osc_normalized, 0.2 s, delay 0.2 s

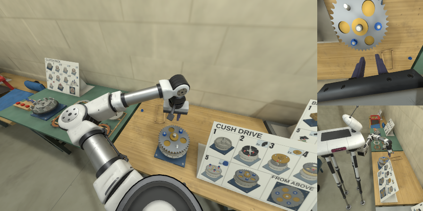R 623 -76 1033, 15 -3 -99, 13 99 -1, 30. Base. Camera 253 1 1466, 73 1 -68, 1 -100 0

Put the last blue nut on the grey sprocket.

[0.190, 0.163, -0.012, -0.158, -0.272, 0.366, 0.40, 0.000, 0.000, 0.000]
